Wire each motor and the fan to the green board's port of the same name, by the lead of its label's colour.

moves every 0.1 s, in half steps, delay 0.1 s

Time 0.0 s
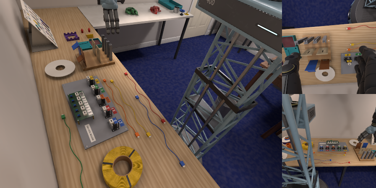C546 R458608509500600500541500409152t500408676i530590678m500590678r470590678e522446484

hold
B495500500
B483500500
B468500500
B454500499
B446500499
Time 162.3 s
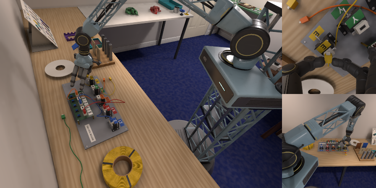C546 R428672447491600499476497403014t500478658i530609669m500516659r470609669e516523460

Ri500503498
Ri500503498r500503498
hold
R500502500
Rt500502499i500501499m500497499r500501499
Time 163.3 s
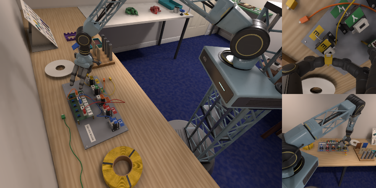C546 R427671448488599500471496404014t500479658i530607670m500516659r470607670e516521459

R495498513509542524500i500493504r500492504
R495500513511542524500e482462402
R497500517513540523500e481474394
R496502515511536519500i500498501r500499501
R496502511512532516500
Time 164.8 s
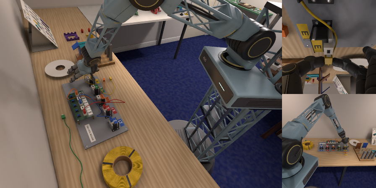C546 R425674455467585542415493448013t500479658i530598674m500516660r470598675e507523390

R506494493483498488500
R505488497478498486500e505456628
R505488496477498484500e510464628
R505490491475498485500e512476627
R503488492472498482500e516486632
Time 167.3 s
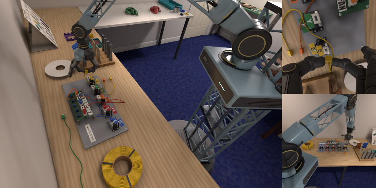C546 R429664449495600498402495483013t500480658i530595676m500516660r470595676e514513444

R504498498504566500500
R505500497502566499500
R505500496502566499500
R505500496504566498500
R504500494505564497500
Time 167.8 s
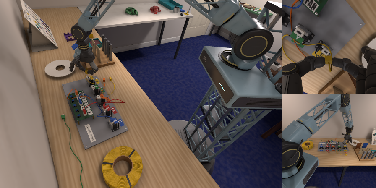C546 R430664448496600503409495542013t500480658i530595676m500516660r470595676e511511431

R504504494504564498500
R505508496504562498500
R504514498502552499500
R503518496502536499500
R502518499502520499500
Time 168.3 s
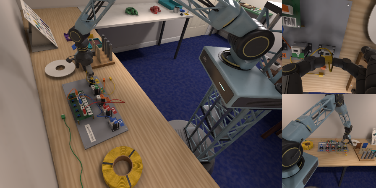C546 R431666447500600506443495582013t500480658i530595676m500516660r470595676e509513419

R500514500
R500506500
hold
hold
hold
R502502499501500497500t500507496i500501499m500488494r500501499
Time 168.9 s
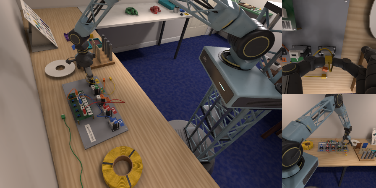C546 R431668447501600507447495585013t500480658i530595676m500516660r470595676e507516417

R502504499503502496500t500512493i500504498m500481489r500504498
R502506499t500516491i500503499m500475484r500503498
R502506499t500516491i500501500r500501500
Ri500498501r500498501
R501506502i500497501
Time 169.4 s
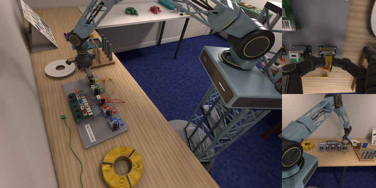C546 R432669447502600508448494585011t500480657i530598675m500515659r470598675e507517416

Rr500498501
hold
hold
R502508499499500503500t500517490i500499500m500473483r500499500
R501512502497500504500t500518490
R500516500497500504500
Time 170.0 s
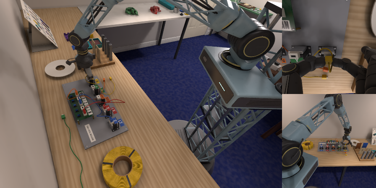C546 R432669447501600508448494585011t500480657i530595676m500515659r470595676e507517416

R500522500
R500526500
R500530500
R500526500
R500524500
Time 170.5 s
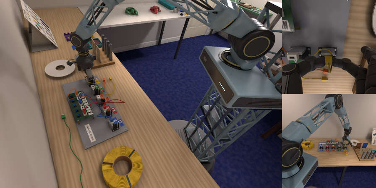C546 R432671447500600507448494585011t500480656i530594676m500515658r470594676e507518417

hold
R500520500
R500514500
R500508500
R500506500
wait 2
R500504500t500516492i500503499m500475486r500503499
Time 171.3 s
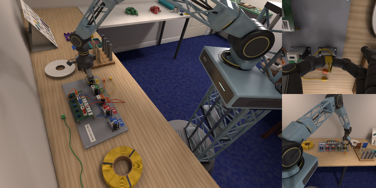C546 R432671447500600507448494585011t500480657i530594676m500515658r470594676e507518417

R498500501t500506497i500515493m500489494r500514493
Rt500495501i500524486m500505500r500521487
Rt500491502i500521487m500512501r500524484
Rt500490502i500516489m500513501r500518487
R500502500500498500500t500492501i500510492m500512502
R500498500498488501500t500497500m500509502r500505496
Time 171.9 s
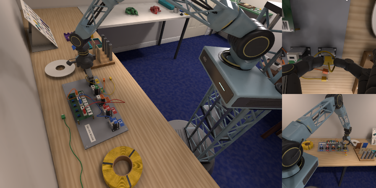C546 R431671447500600507448494585029t500472659i530621661m500525659r470622659e507518417

R500496500499474503500
R500494500497454504500m500502501
R499496498495436504500t500501500m500497500
R498496501495428503500m500495500
R498498501496426502500m500496499
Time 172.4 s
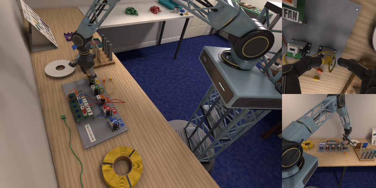C546 R431670447496600505424494565037t500471658i530625657m500531661r470625657e509515424

R499500498498424501500
R499500498500424500500
R500500500500426500500
R500502500500426500500
R501502502498428501500
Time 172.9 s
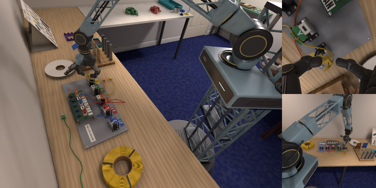C546 R431670446494600500400494503032t500471658i530625657m500527660r470625657e511514437

R500500500497430499500
R500500500499444498500
R501500497500462500500
R501500497500482500500
hold
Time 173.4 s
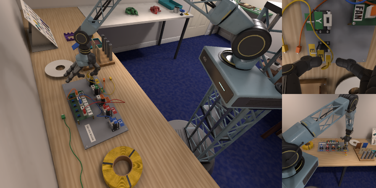C546 R431670446495600497414495450032t500471658i530625657m500527660r470625657e513516447

hold
hold
R500500500m500499500
R498502501t500504500m500495500
hold
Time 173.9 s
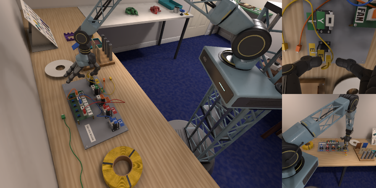C546 R431670446496600497415495448031t500472658i530625657m500526660r470625657e513517447

Rt500504499m500495500
Rt500504499m500495500
Rt500503500m500495500
Rt500503500m500495500
Rt500503500m500495500
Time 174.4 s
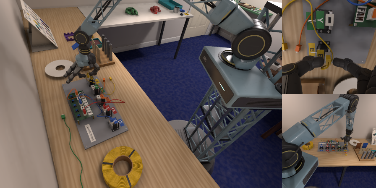C546 R431670446496600497415495448019t500476658i530625657m500519660r470625657e513517447

Rt500504500m500495500
Rt500504500m500495500
Rt500504500m500495500
Rt500505499m500499500
Rt500503498i500499501m500495498r500499501
Rt500509495i500494505m500486492r500496504
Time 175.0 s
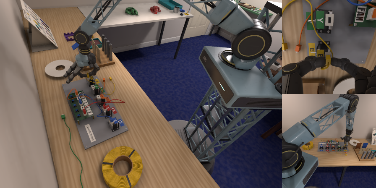C546 R431670446496600497415495448008t500481659i530625657m500513660r470625657e513517447

Rt500514492i500493506m500478486r500492507
Rt500515491i500492506m500476484r500491507
Ri500492506r500492507
R500494500i500492506r500492506
R500492500i500492505r500492505
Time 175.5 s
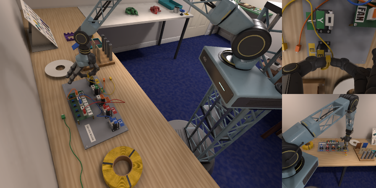C546 R431671446496600497415495448005t500483657i530615665m500511659r470615665e513517447

R500486500t500515491i500492505m500476485r500492505e504492505
R500476500i500492505r500493504e509484505
R500464500t500516491i500492505r500492505e512476501
R502454499i500492505m500475484r500492504e513470498
R503446496i500493504e516462497
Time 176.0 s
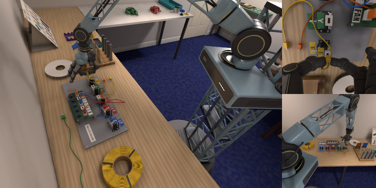C546 R431665446495600497415494448005t500483658i530603673m500511660r470603673e514514448

R500436491e519456493
R498428472i500498501r500496502e518454483
R498434448e514458469
R495456420e505468454
R495476401e495480443
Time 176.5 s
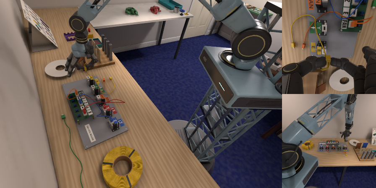C546 R430649439495600497415494448005t500483658i530597676m500511660r470596676e519503444

R494492390e488492437
R493498388e487498435
R495508392e486506438
R495518401
R495538420
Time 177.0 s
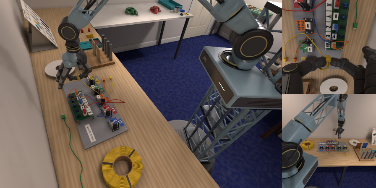C546 R429648411496600497414495448005t500483658i530597676m500511660r470595676e516501428

R496554444
R500566471
R501566488
R500560496
R499548498
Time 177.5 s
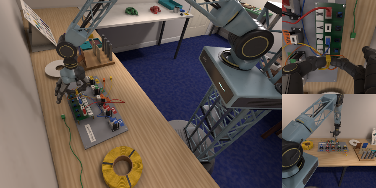C546 R428663400496600497414495448005t500483658i530597676m500511660r470595676e510510420

R500532500
R503518501
hold
hold
hold
